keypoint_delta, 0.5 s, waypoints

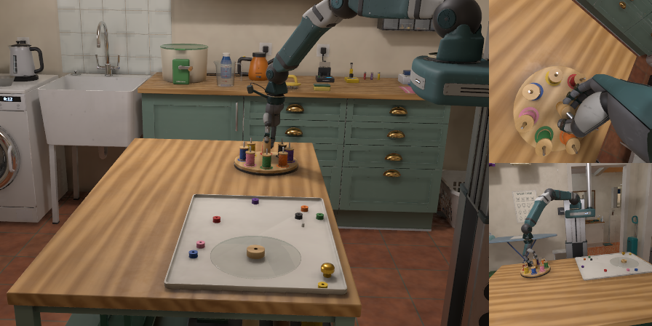R 88 522 1868, -14 81 -57, 15 59 79, 30, tips 14 25 123, 25 68 125, 5 71 125. Base. Camera 1469, 1 31 95, 100 -2 0

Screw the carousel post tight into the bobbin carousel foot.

R539503475408505569436489525t506531490i496483494m501480492 B500500500
